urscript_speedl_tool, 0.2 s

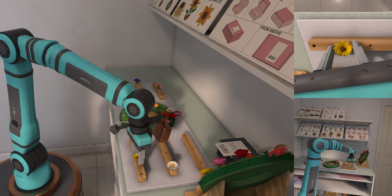R -7 602 687, 0 100 1, -42 0 91, 44. Base. Camera 1499, 2 46 89, 100 -4 0

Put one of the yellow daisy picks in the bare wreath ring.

speedl(in_tool([-0.006, 0.003, -0.104, 0.00, 0.00, 0.00]), a=5)
rq_move(170)
set_base([0.000, 0.000, 0.00])
